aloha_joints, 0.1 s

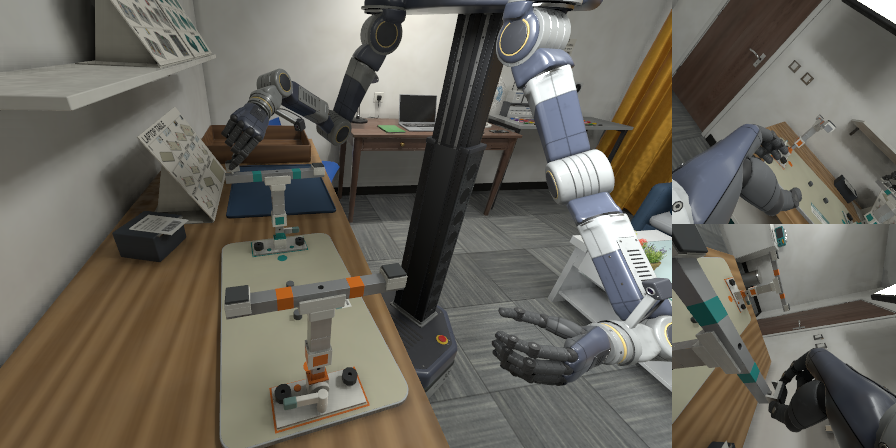R joints 29 27 -37 94 39 -57 -66, 608 -128 1058, 65 -10 -75, 37 90 21, 12, tips 18 27 124, 18 63 126, 7 45 62, -10 43 56, -22 42 51. L joints 73 42 -46 15 123 -92 -42, 434 447 933, 33 -94 -7, -94 -33 -6, 51, tips 15 -14 124, 21 -80 126, 4 -80 126, -12 -80 122, -27 -82 109. Torso joints 709. Base. Camera 866 513 1298, -58 -64 -51, -76 65 5
[1.278, 0.727, -0.799, 0.264, 2.155, -1.604, -0.738, 0.53, 0.015, -0.014, 0.124, 0.021, -0.080, 0.126, 0.004, -0.080, 0.126, -0.012, -0.080, 0.122, -0.027, -0.082, 0.109, 0.512, 0.479, -0.651, 1.640, 0.672, -0.990, -1.159, 0.12, 0.018, 0.027, 0.124, 0.018, 0.063, 0.126, 0.007, 0.045, 0.062, -0.010, 0.043, 0.056, -0.022, 0.042, 0.051, 0.709, 0.000, 0.000, 0.000]

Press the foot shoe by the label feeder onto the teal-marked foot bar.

[1.278, 0.727, -0.799, 0.264, 2.155, -1.604, -0.738, 0.53, 0.015, -0.014, 0.124, 0.021, -0.080, 0.126, 0.004, -0.080, 0.126, -0.012, -0.081, 0.122, -0.027, -0.082, 0.109, 0.516, 0.459, -0.655, 1.635, 0.669, -0.953, -1.190, 0.00, 0.021, 0.049, 0.117, 0.019, 0.043, 0.118, 0.007, 0.045, 0.062, -0.010, 0.042, 0.056, -0.021, 0.041, 0.051, 0.709, 0.000, 0.000, 0.000]
